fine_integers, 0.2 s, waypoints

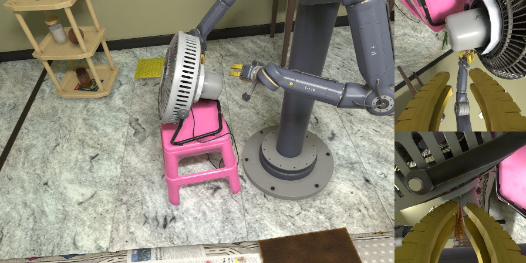R 480 -172 672, 0 100 -2, -18 -2 -98, 9. L 311 79 785, 44 -77 -47, 82 13 55, 35. Camera 424 1111 1589, 6 -67 -74, -100 2 -10
48009,-17204,67200,-15827,1410,1411,948,31133,7941,78478,15708,13386,-2360,3469

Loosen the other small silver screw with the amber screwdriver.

47794,-17227,66658,-15240,5230,5154,47,31127,7947,78480,15707,13384,-2363,3387
